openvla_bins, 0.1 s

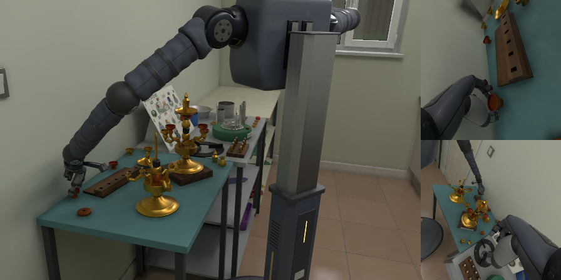R 177 -346 1513, -3 94 33, -96 7 -28, 25, tips 15 19 124, 15 74 125, 6 44 74, -10 40 66, -21 40 59. L -510 187 1313, -37 88 29, 5 33 -94, 34, tips 15 -22 124, 24 -71 125, 6 -71 125, -10 -40 59, -21 -40 53. Base. Camera 656, 3 -94 -33

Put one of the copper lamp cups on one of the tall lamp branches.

128 128 128 128 128 128 64 128 128 128 128 128 128 128 128 128 128 128 128 128 128 128 131 122 124 128 128 128 51 128 128 128 128 128 128 128 128 128 128 128 128 128 128 128 128 128 128
